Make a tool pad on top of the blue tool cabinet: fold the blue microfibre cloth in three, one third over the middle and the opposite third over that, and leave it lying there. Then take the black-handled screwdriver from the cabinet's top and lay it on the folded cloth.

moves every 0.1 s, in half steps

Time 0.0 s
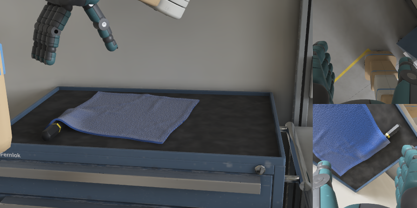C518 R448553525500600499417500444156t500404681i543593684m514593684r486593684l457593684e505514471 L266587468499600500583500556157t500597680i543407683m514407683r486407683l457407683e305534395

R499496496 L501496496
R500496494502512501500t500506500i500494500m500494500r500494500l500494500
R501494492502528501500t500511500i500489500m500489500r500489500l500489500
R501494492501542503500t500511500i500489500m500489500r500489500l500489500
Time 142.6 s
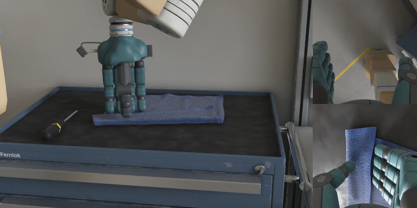C518 R476591523502598480493520598042t500465680i543532683m514532683r486532683l457532683e506521458 L266577468500600500583500556157t500597680i543407683m514407683r486407683l457407683e305523394

R503494480
R502494482
R500496481
R500494481
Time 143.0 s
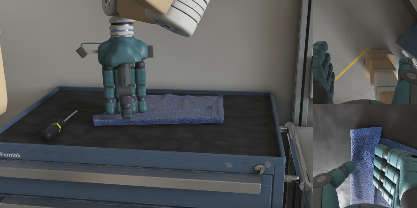C518 R476591520502598480493520598042t500465680i543532683m514532683r486532683l457532683e509520456 L266576468500600500583500556157t500597680i543407683m514407683r486407683l457407683e305523394

R500492481
R501488484
R503484486
R502482488
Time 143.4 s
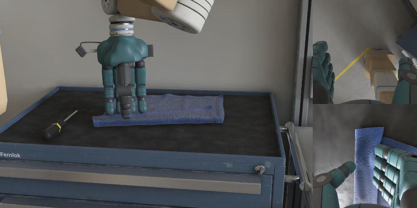C518 R477589517502598480492520598042t500465680i543532683m514532683r486532683l457532683e512518454 L266576468499600500583500556157t500597680i543407683m514407683r486407683l457407683e305523394

R499482489502500501500
R501486485506500500500
R502492482510500501500
R502496482512500502500
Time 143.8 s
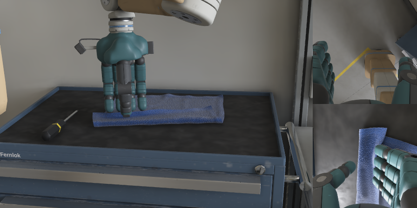C518 R477587515502599483492517598042t500465680i543532683m514532683r486532683l457532683e517515451 L266577468500600500583500556157t500597680i543407683m514407683r486407683l457407683e305523394

R502496482513500500500
R500496487508500501500
hold
hold
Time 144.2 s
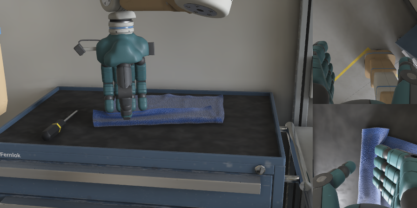C518 R477588512501600490492510599042t500465680i543532683m514532683r486532683l457532683e521512448 L266576468500600500583500556157t500597680i543407683m514407683r486407683l457407683e305523395

hold
R499496496
hold
R501498498
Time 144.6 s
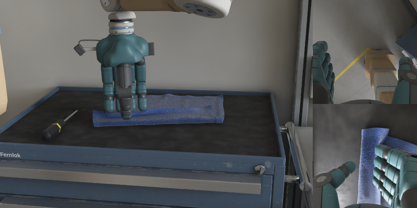C518 R477588512501599490492510599042t500465680i543532683m514532683r486532683l457532683e521512448 L266576468499600500583500556157t500597680i543407683m514407683r486407683l457407683e305523395

R500500506498500499500
R498502512496500501500
R497504514496500501500
R499506510496500499500
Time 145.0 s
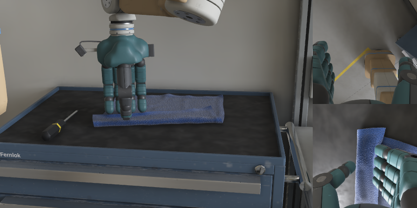C518 R476589516500599487492513599042t500465680i543532683m514532683r486532683l457532683e518515451 L266577468499600500583500556157t500597680i543407683m514407683r486407683l457407683e305523395

R499506508
R499506502
R500504494502500501500
R503500486504500501500
